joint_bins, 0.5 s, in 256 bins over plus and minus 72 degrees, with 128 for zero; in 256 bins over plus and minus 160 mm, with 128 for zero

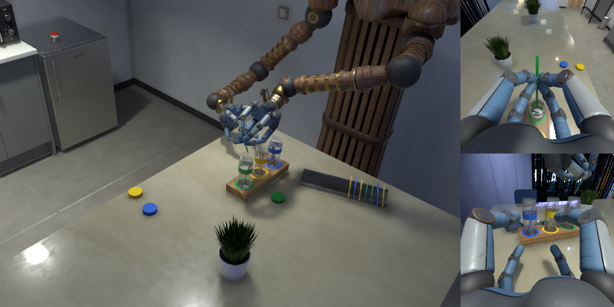R joints 84 37 -92 97 125 -62 49, 644 -175 129, 28 96 0, 68 -20 -70, 97, tips 0 -58 179, 59 0 179, 0 58 179, -59 -1 179. L joints 19 99 -112 102 24 -75 -116, 876 -17 267, 91 3 -41, 31 -70 65, 8, tips 0 14 177, 14 -1 177, 1 -14 177, -13 0 177. Torso joints 516. Base. Camera 1910 758 1123, -63 -51 -58, -66 75 6

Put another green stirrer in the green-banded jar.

128 128 128 128 128 128 128 127 128 128 128 128 128 128 128 128 128 128 128 128 127 121 124 127 121 127 132 1 128 131 130 132 125 130 130 125 130 124 130 130 128 128 128 128
